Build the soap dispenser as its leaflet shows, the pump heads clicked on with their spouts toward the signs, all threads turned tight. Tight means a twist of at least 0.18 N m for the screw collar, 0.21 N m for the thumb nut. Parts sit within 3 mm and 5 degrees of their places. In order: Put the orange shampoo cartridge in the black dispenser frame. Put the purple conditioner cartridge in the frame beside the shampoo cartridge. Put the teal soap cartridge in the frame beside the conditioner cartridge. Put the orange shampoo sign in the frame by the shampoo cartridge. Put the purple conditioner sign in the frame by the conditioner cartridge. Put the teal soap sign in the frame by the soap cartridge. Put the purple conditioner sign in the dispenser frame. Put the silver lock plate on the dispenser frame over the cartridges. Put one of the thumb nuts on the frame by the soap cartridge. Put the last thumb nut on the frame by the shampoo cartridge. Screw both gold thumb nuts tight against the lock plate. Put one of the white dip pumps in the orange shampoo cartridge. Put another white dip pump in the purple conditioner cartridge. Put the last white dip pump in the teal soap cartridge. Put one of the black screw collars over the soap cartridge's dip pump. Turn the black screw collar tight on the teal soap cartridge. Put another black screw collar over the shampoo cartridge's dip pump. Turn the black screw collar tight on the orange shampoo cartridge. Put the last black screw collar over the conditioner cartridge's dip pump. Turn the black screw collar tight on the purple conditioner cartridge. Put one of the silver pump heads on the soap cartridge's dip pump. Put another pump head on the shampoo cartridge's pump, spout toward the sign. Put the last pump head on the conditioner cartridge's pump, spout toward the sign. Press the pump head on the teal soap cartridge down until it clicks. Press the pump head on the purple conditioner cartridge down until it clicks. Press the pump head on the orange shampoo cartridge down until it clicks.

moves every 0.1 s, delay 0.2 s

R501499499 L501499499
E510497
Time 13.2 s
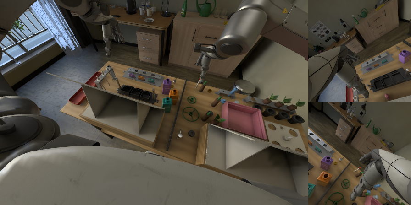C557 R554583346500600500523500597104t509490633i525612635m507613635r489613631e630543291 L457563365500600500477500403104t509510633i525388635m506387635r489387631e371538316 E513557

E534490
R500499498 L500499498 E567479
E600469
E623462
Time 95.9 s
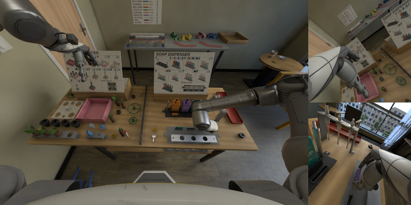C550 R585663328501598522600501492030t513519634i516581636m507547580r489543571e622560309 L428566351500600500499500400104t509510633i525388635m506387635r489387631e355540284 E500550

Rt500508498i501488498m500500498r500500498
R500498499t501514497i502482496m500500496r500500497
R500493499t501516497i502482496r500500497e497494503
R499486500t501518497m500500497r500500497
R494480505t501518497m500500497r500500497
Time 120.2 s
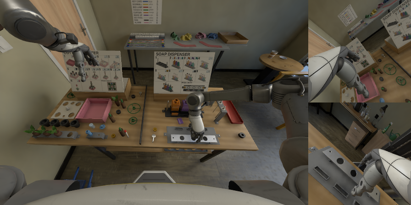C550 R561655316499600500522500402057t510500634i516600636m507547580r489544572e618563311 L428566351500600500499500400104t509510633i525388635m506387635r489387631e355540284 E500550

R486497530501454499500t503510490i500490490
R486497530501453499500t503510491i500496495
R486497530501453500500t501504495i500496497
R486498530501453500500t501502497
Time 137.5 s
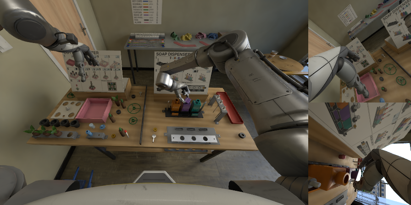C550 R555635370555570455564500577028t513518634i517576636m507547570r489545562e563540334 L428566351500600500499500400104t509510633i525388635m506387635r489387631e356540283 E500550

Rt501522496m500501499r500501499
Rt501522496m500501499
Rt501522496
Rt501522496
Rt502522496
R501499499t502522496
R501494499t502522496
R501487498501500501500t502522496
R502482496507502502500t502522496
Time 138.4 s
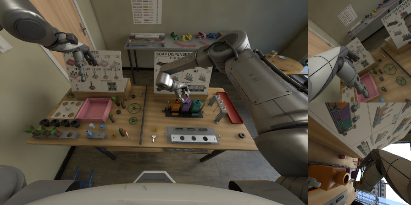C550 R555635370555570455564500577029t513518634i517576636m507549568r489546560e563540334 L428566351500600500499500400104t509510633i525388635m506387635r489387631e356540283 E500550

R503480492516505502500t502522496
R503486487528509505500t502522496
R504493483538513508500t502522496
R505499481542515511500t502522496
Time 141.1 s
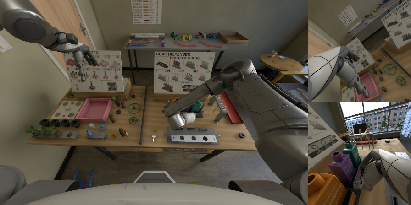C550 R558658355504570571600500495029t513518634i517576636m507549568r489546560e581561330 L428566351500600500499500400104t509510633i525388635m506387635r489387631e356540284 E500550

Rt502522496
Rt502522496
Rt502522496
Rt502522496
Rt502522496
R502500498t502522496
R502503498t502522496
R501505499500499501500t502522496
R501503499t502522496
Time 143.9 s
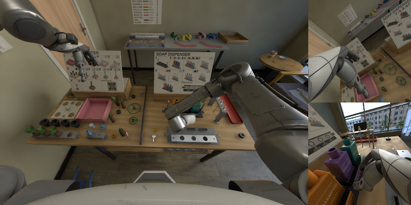C550 R559662354503570571600501496032t513516634i517578636m507549568r489546560e581563330 L428566351500600500499500400104t509510633i525388635m506387635r489387631e356540284 E500550

Rt499494500i500509500m500499504r500499503
Ri500509500m500498507r500499506
Rt500498500i500506500m500498508r500499507
Rt500502500m500499508r500499506
Rt501503500r500499505
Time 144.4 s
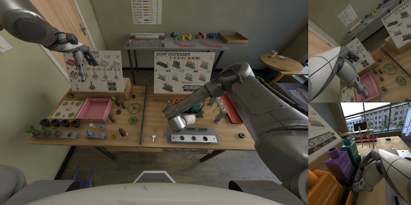C550 R559662354503570571600501496040t512511634i517586636m507548571r489546563e581563330 L428566351500600500499500400104t509510633i525388635m506387635r489387631e356540284 E500550

Rt500503500m500501504r500498504
Ri499500500
R500497499
R500490499
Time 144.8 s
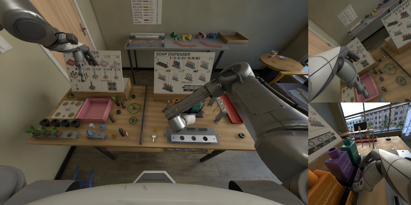C550 R559662354503570571600501496038t512513634i517587636m507547579r489544570e581563330 L428566351500600500499500400104t509510633i525388635m506387635r489387631e356540284 E500550

R501481498500502501500
R503475490496508507500
R504473481491515513500
R505477473486522518500
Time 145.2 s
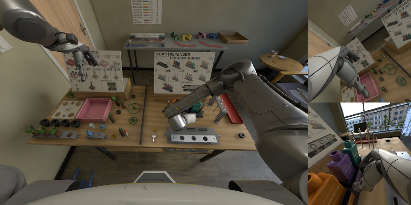C550 R559658354503570571600501495038t513514634i516588636m507547580r489543571e582560330 L428566351500600500499500400104t509510633i525388635m506387635r489387631e356540284 E500550

R505484468483527521500
R505486466482530521500
R505487466482532520500
R505487467482534517500e538496478
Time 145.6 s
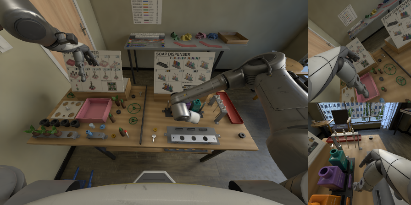C550 R560649343504583556591521463038t513514634i516588636m507547580r489543571e598552325 L428566351500600500499500400104t509510633i525388635m506387635r489387631e356540284 E500550

R506487466481535515500
R505487466481535512500
R505488466482536510500
R505491468483534507500
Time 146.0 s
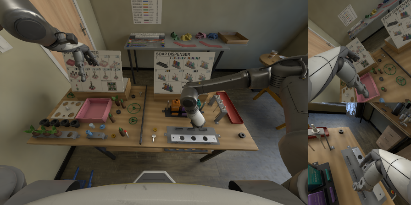C550 R562643328503595531555524420038t513514634i516588636m507547580r489543571e614550316 L428566351500600500499500400104t509510633i525388635m506387635r489387631e356540284 E500550

R505495472484530505500
R503504480488521503500
R502512489494512501500
R501510495498505500500
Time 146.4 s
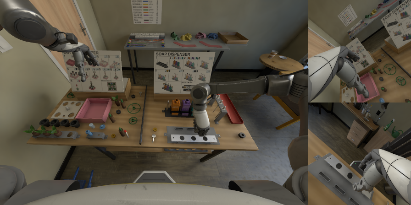C550 R563639314501600506508505401038t513514634i516588636m507547580r489543571e626553306 L428566351500600500499500400104t509510633i525388635m506387635r489387631e355540284 E500550

hold
hold
hold
hold
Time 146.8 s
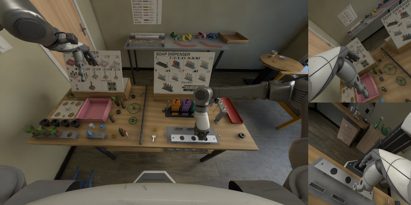C550 R564643311501600500497500400038t513514634i516588636m507547580r489543571e627556304 L428566351500600500499500400104t509510633i525388635m506387635r489387631e355540284 E500550

hold
Rt500498501i501504501m500499505
Rt498490501i504512501m499505524
Rt497482500i506520500m498526545
Rt497480499i508520499m499551547
Rt498485498i506513498m499552531
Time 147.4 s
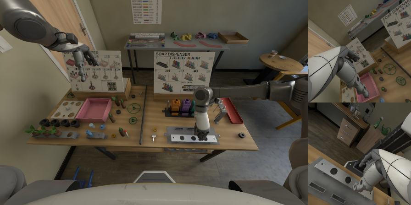C550 R564643311501600500498500400042t512511635i517592637m507547588r489543571e627556304 L428566351500600500499500400104t509510633i525388635m506387635r489387631e355540284 E500550

Rm502539510
Rm502522501
hold
hold
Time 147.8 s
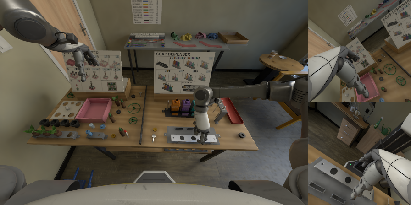C550 R564643311501600500498500400100t509491633i525612635m505602636r489543571e627556304 L428566351500600500499500400104t509510633i525388635m506387635r489387631e355540284 E500550

R500506499t501505501i500497501m500494500
R500514499t501509501i500494501m500489500
R501521499t502511500i500490500m500488500
R501524499t502511500i501490500m500489500
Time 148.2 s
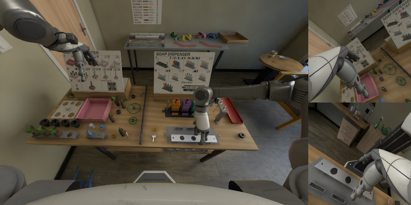C550 R564644311501600500498500400104t509491633i525612635m507611635r489543571e627556304 L428566351500600500499500400104t509510633i525388635m506387635r489387631e355540284 E500550

R500521499t502510500i501491499m500495500
R500515498t501505500i500491500m500495500
R500507499t501504500i500496500m500496500
Rt500501500m500499500
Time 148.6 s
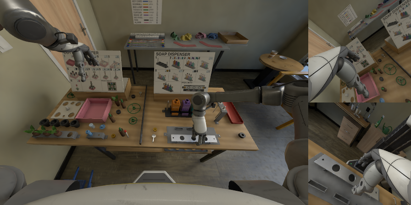C550 R564653311501600500498500400078t511505634i526599636m507597635r489543571e625562305 L428566351500600500499500400104t509510633i525388635m506387635r489387631e355540284 E500550

R500499499t500506500i500498500m500497500r500500499
Rt500501500i500499500m500499500r500501500
R501501499t500503500m500498500
R500507499500501501500i500499500m500499500r500500501
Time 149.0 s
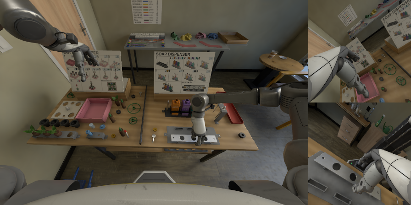C550 R564655311501600500498500400070t512509634i526595636m507595635r489543571e625564305 L428566351500600500499500400104t509510633i525388635m506387635r489387631e355540284 E500550

R499513498t501504500i500496500m500496500
R500515498t501505500m500495500
R500516499i500496500m500495500e494507504
R500515499t501504500i500495500m500495500
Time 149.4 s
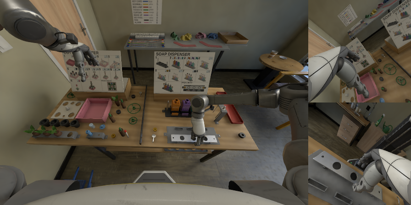C550 R563658311500600500497500400065t512512634i526593636m507592635r489543571e625566305 L428566351500600500499500400104t509510633i525388635m506387635r489387631e355540284 E500550

R500513499t501504500i500495500m500495500
R500508499i500495500m500495500
Rt500503500i500495500m500495500
Rt500503500i500495500m500495500
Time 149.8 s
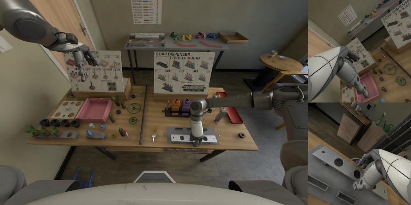C550 R563665311500600500497500400053t513517634i526587636m507586635r489543572e623569305 L428566351500600500499500400104t509510633i525388635m506387635r489387631e355540284 E500550

Rt500503500i500495500m500495500
Rt501503500i500494500m500495500
Rt500499500i500494500m500501500
Rt500505499i500497499m500498499
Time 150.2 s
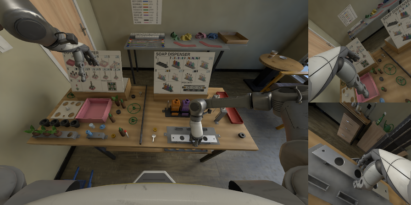C550 R563666311500600500497500400045t514520634i526581636m507580635r489543572e623569306 L428566351500600500499500400104t509510633i525388635m506387635r489387631e355540284 E500550

Rt501517497i499494498m500493497r500500497
Rt503529493i499489497m500487496
Rt503529493i498487497m500487496r500500497
Rt502528493i498486497m499486496r500500497
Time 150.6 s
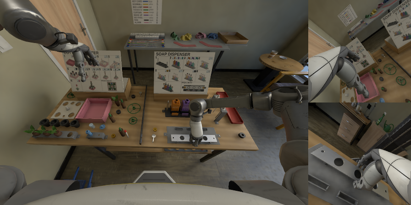C550 R563666311500600500497500400042t514520634i526578635m507579635r489543571e623569306 L428566351500600500499500400104t509510633i525388635m506387635r489387631e355540284 E500550

Rt502528493r500500497
Rt502528493r500500497
Rt502528492i499486497m500486496r500500497
R500496499t502528492r500501497
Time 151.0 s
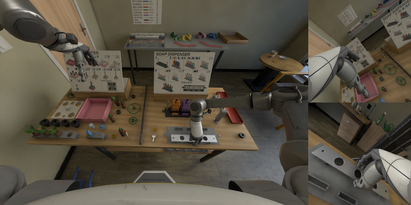C550 R563666311500600500497500400041t514522634i525578635m506578635r489543567e623569306 L428566351500600500499500400104t509510633i525388635m506387635r489387631e355540284 E500550

R500489499t502528492r500501497
R500478499t502528493r500501497
R500467499t502528493r500501498
R500458503t502528493
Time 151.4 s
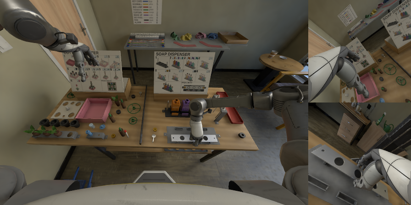C550 R563664311500600500497500400040t514522634i526578635m507579635r489544563e623568305 L428566351500600500499500400104t509510633i525388635m506387635r489387631e355540284 E500550

R499452509t502528493r500502499
R498454521t502528492
R496463535499500500500t502528492
R495473545t502528492
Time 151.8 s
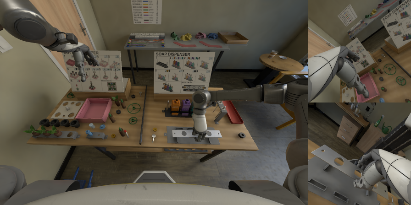C550 R563647313500600500497500400040t514522634i526578635m507578635r489545561e626558305 L428566351500600500499500400104t509510633i525388635m506387635r489387631e355540284 E500550

R495480551t502528492
R494485552t502528492
R494488552t502528492
R494489552t502528492
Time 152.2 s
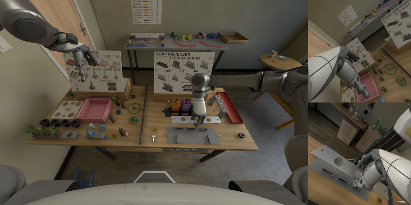C550 R561634331499600499497499400040t514522634i526578635m507578635r489547560e620553311 L428566351500600500499500400104t509510633i525388635m506387635r489387631e355540284 E500550

R494489553t502528492
R495493550t502528492
R496500543t502528492
R497507529t502528492
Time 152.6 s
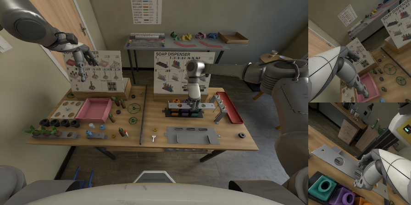C550 R559629354499600498497498400040t514522634i526578635m507579635r489547560e607554320 L428566351500600500499500400104t509510633i525388635m506387635r489387631e355540284 E500550

R499512513t502528492
R501512502t502528492
R502506498t502528492
Rt502528492
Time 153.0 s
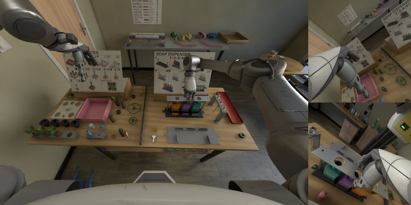C550 R558632367499600498497498400040t514522634i526578635m507579635r489547560e596557325 L428566351500600500499500400104t509510633i525388635m506387635r489387631e356540283 E500550

Rt502528492
Rt502528492
Rt502528492
Rt502528492
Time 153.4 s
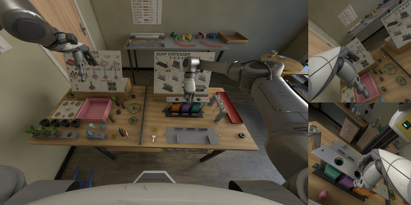C550 R558634367500600499497499400040t514522634i526578635m507579635r489547560e596558325 L428566351500600500499500400104t509510633i525388635m506387635r489387631e355540283 E500550

R501499498500501500500t502528492
R500500497500501501500t502528492
R500500497500501501500t502528492
Rt502528492
Rt502528492
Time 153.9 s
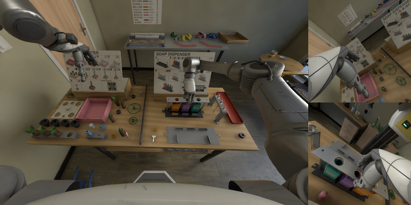C550 R558634367499600499496499400040t514522634i526578635m507579635r489547560e596558325 L428566351500600500499500400104t509510633i525388635m506387635r489387631e355540283 E500550

Rt502528492
Rt502528492
Rt502528492
Rt502528492
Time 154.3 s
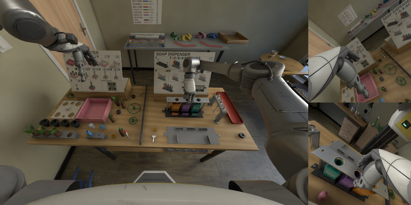C550 R558634367499600499495499400040t514522634i526578635m507579635r489547560e597558325 L428566351500600500499500400104t509510633i525388635m506387635r489387631e355540283 E500550

Rt502528492
R501499498t501528492
R501501498500500501500t501528492
R501504499t501528492
R501507499t501528492
R500508498t501528492
R500509498t501528492m499485495
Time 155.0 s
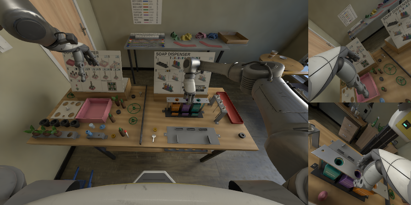C550 R558635367498600499495499400040t514522634i526578635m507579635r489547560e597559325 L428566351500600500499500400104t509510633i525388635m506387635r489387631e355540283 E500550

R500509499t501528492
R501507499t501528492
Rt501528492
Rt501528492
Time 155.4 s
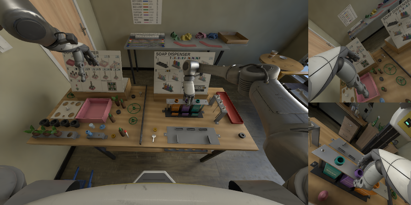C550 R558639367498600499495499400040t514522634i526578635m507578635r489547560e596561325 L428566351500600500499500400104t509510633i525388635m506387635r489387631e355540283 E500550

Rt501528492
Rt501528492
R501500498t500514497i499493499m500492498
Rt500501500i500499500m500499500
Rt500499500i500501500m500501500
R500499499i500501500
Ri500501500m500501500
Rt500500499i500501500m500501500
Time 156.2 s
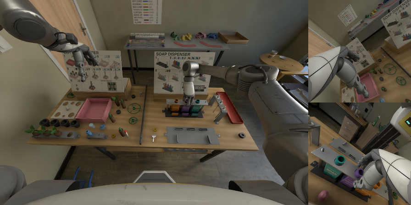C550 R558640367498600499495499400044t513519634i526580635m507580635r489547560e596562325 L428566351500600500499500400104t509510633i525388635m506387635r489387631e355540283 E500550

Rt499496500i500505500m500505500
Rt499492500i500509500m500510500r500498505
Rt499492500m500508500r500497507
Rt499496500r500497507
Rr500499506
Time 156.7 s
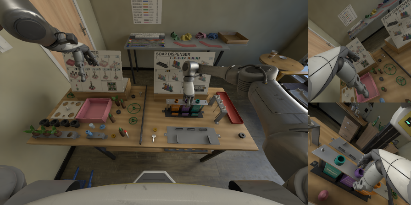C550 R558640367498600499495499400056t513515634i526586636m507587635r489545563e595562325 L428566351500600500499500400104t509510633i525388635m506387635r489387631e355540283 E500550

Rr500500504
hold
hold
Rr500500501
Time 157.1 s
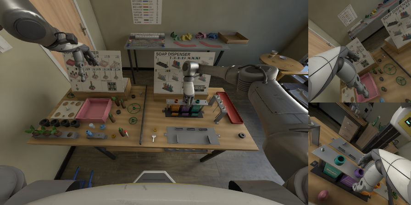C550 R558640367498600499495499400061t512512634i526589635m507589635r489544570e595562325 L428566351500600500499500400104t509510633i525388635m506387635r489387631e355540283 E500550

hold
R501494498
R501484498
R500471498e501483503
R497458497500499500500
R486464489500492500500
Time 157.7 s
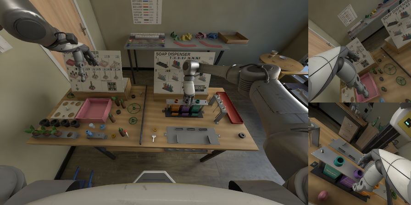C550 R558637367498600499495499400061t512512634i526589635m507589635r489544571e596560325 L428566351500600500499500400104t509510633i525388635m506387635r489387631e355540283 E500550

R469484477500482500500
R457504469500476500500
R454516467500475500500
R454522467500475500500
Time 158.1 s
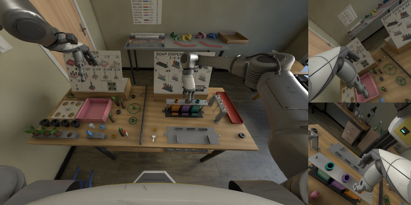C550 R551625362498600500509500400061t512512634i526589635m507589635r489544571e596551326 L428566351500600500499500400104t509510633i525388635m506387635r489387631e355540284 E500550

R455524468500476500500
R456523467500476500500
R456523467500475500500
R456523467500475500500
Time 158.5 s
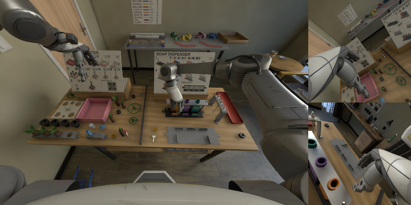C550 R531633349499600500544500410061t512512634i526589635m507589635r489544571e584555330 L428566351500600500499500400104t509510633i525388635m506387635r489387631e356540283 E500550

R456523468500475500500
R459524470500477500500
R465526474500481501500
R477526482500487501500
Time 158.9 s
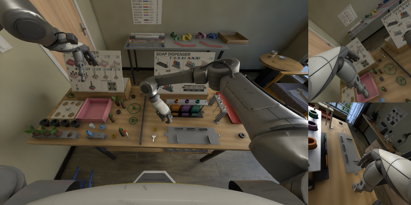C550 R511644335500600499574499433061t512512634i526589635m507589635r489544571e564561333 L428566351500600500499500400104t509510633i525388635m506387635r489387631e356540284 E500550

R491523491
R500516498
R502507500
hold
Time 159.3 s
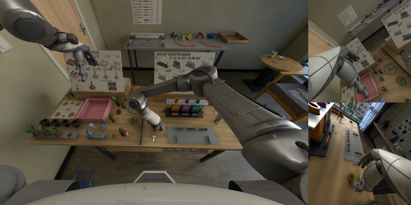C550 R501655328500600499586499449061t512512634i526589635m507589635r489544571e551568332 L429566351500600500499500400104t509510633i525388635m506387635r489387631e357540284 E500550

R501499499501500500500
hold
hold
R501505499t501504500i500497500m500496500
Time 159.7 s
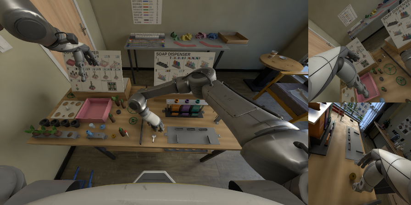C550 R501657328500600500586500449061t512512634i526589635m507589635r489544571e550569331 L428566351500600500499500400104t509510633i525388635m506387635r489387631e356540284 E500550

R501512499t501505500i500495500m500495500
R501516499t501505500i500495500m500495500
R501516499t501504500i500495500m500495500
R501515499t501504500i500495500m500495500
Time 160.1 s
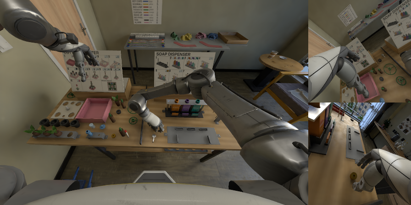C550 R501660328500600500586500449056t513515634i526587635m507586635r489544571e550571331 L429566351500600500499500400104t509510633i525388635m506387635r489387631e356540284 E500550

R501513499i500495500m500495500
R501508499t501503500i500495500m500495500
R501502499t501503500i500495500m500495500
Rt501504500i500495500m500495500
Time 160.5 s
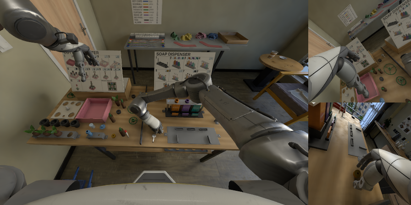C550 R501667328500600500586500449045t514520634i526580635m507580635r489544571e548575330 L429566351500600500499500400104t509510633i525388635m506387635r489387631e356540284 E500550

Ri500495500m500495500
Rt501503501i500495500m500495500
Rt500503501i500495500m500495500
Rt501504500i500495500m500495500
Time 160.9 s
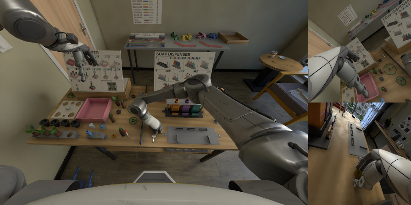C550 R501667328500600500586500449035t514523634i526574635m507574635r489544571e548575330 L429566351500600500499500400104t509510633i525388635m506387635r489387631e356540284 E500550

Rt501506500i500495500m500495500
Rt501506500i500494500m500495500
Rt501505500i500494500m500494500
Rt500504499i499498499m500498499
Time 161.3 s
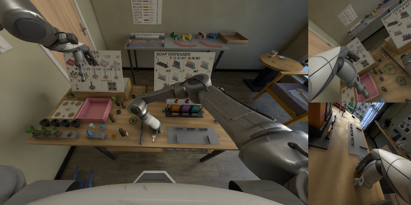C550 R501667328500600500586500449025t515528634i526568636m507568636r489544571e548575330 L429566351500600500499500400104t509510633i525388635m506387635r489387631e356540284 E500550

Rt501513496i499495498m500495497r500500498
Rt502522493i498492496m500492495r500500497
Rt502524492i498489496m499490495r500500497
Rt502523493i498488496m499488495r500500497
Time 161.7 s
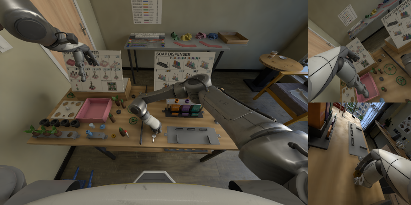C550 R501667328500600500586500449021t515529634i526566636m507566636r489544571e548575330 L429566351500600500499500400104t509510633i525388635m506387635r489387631e356540284 E500550

Rt502522493r500500497
Rt502522493i498487496r500500497
Rt502522493m500490496r500500497 Lr500502500
Rt502522493r500501497 Lr499521500
